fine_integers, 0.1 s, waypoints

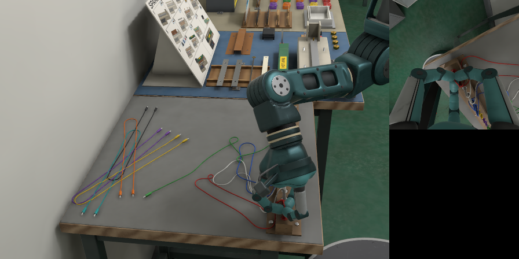R 322 287 41, 0 1 -100, 52 -85 -1, 1, tips 0 -7 136, 8 5 136, -8 5 137. Base. Camera 349 978 677, 16 -83 -54, -99 -16 -6
32223,28730,4110,-30124,-8510,-84,67,0,-714,13625,804,464,13634,-821,474,13651,0,0,0

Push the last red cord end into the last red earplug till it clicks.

32218,28628,3901,-30234,-8544,-26,378,0,-1514,13525,1204,664,13434,-1221,674,13451,16,0,-16
